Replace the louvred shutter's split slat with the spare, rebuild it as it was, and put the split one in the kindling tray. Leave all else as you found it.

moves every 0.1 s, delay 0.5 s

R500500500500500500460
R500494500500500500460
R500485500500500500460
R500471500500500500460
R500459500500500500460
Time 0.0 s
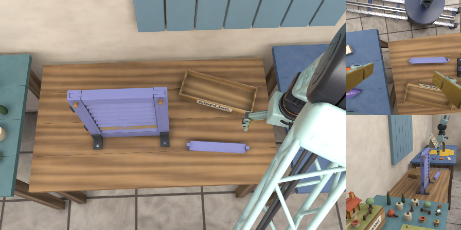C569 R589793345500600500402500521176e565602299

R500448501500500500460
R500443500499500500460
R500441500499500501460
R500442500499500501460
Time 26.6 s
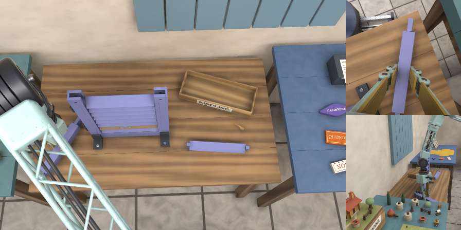C569 R381850346494599489411500545035e416658317

R500489500
R501477500
R502461498499502499500
R504452494497504498500
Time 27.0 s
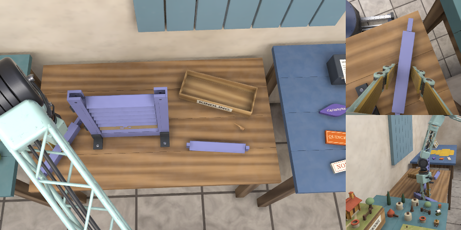C569 R381850346494599489411500545054e416658317

R508443487495507497500
R513439480492509496467
R515437477491511496500
R516437477490512495500
R516436477490512495500
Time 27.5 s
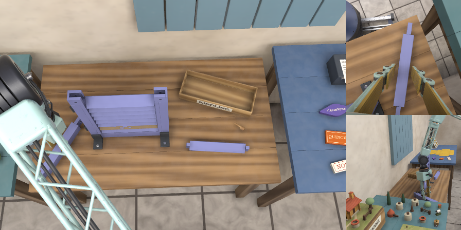C569 R381836345495599489412501548054e419647313

R517437478489512495500
R520438480488512495500
R524439484488513495500
R530440490488513495500
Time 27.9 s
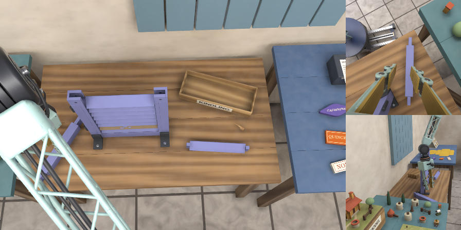C569 R387811336496598481421509560026e428627305

R536442495487513496500
R543449504487513496500
R549456511487513497500
R554464519487513497500
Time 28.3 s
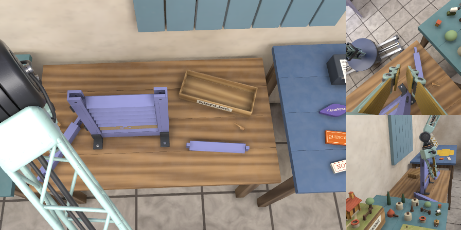C569 R395785328497595470433520572021e440610296

R557471525488512498500
R558480531489510498500
R558485533490509498500
R558489535491509498500
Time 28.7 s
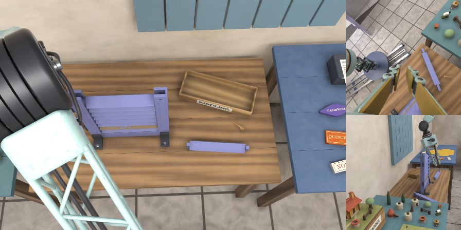C569 R410766328494592460447531579021e456599295

R558490536491509499500
R558492537492509499500
R556496539491510500500
R548506543488515501500
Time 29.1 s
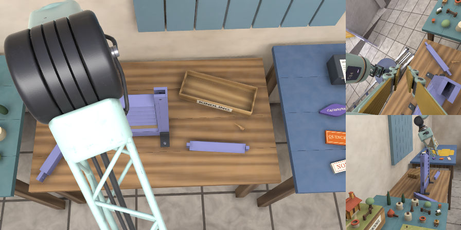C569 R432755339488586450461542582021e474600304

R539516547486519502500
R524526543485519503500
R510528533487518504500
R496527519491514504500
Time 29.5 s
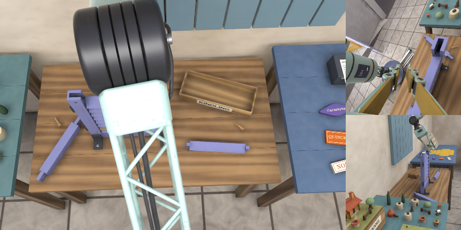C569 R455751354480580443472551581021e491608316

R489523507494509503500
R483518496498505501500
R482515491
R484511488501501500500
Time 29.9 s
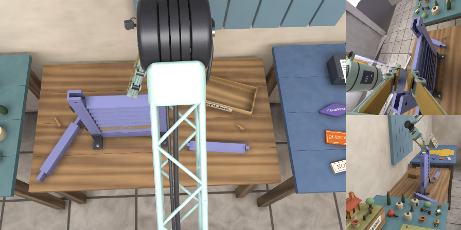C569 R469758373460566436492567574021e505629334

R487509491
R492505495
R497501498501500500479
hold
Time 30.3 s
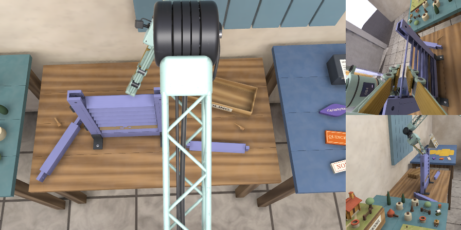C569 R463766373454561435496571570021e505636339

hold
hold
hold
hold
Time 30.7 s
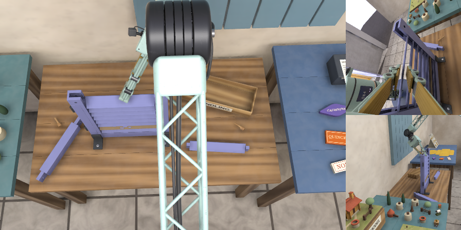C569 R459768370453561436496571570021e503636339

hold
hold
R500490500
R500477500
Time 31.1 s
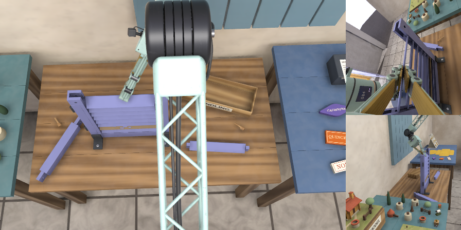C569 R460768370453561436496570571005e503635338

R500462500
R500452500
R500449500499500500500
R499452500
R495464503498503501500
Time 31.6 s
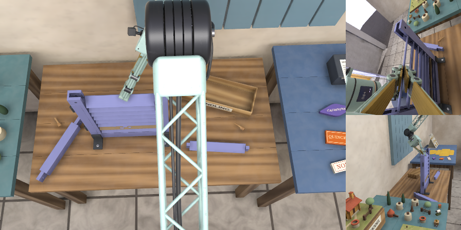C569 R460763370453562437496570571005e503633337

R490479507498508501500
R484501513498514502500
R479520520499518502500
R480538529499517502500
